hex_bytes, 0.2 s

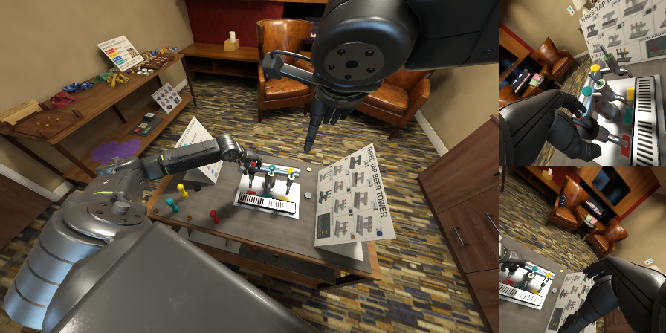R 127 204 258, 0 100 0, 49 0 87, 81, tips 13 -10 103, 18 89 104, 3 90 105, -11 90 102, -24 88 86. L 9 561 450, 0 100 1, -80 0 -59, 53, tips 13 -6 105, 20 -72 106, 5 -72 106, -9 -34 56, -18 -33 50. Base. Camera 773, 0 77 64, 100 0 0

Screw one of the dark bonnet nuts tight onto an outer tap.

8008008008008008000008008008008008008008008008008008008008008008008008008008008008007218007DA800800829800800826800800800800800800800800800800
